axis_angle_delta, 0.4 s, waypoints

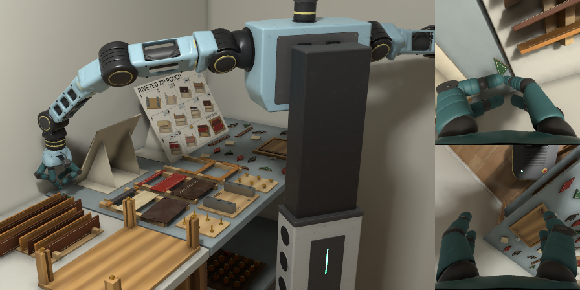R 304 -274 195, 0 0 -100, 0 100 0, 112, tips 19 -66 131, 19 66 131, -19 66 131, -19 -66 131. L 277 692 44, 9 3 -100, -31 95 0, 0, tips 1 0 132, 19 -13 106, -19 -13 106, -19 12 106. Base. Camera -1285 683 739, 89 -29 -35, -31 -95 0

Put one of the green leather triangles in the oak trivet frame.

right position: 0.0 0.0 0.0; rotation: 0.98 -0.20 -0.02 0.1; thumb: 0.0 0.0 0.0; index: 0.0 0.0 0.0; middle: 0.0 0.0 0.0; ring: 0.0 0.0 0.0
left position: 0.0 0.0 0.0; rotation: -0.20 -0.10 -0.97 0.1; gripper: 8.7; thumb: 1.4 5.6 0.3; index: 0.0 -4.7 2.6; middle: 0.0 -4.7 2.6; ring: 0.0 4.7 2.6
base: 0.0 0.0 0.0
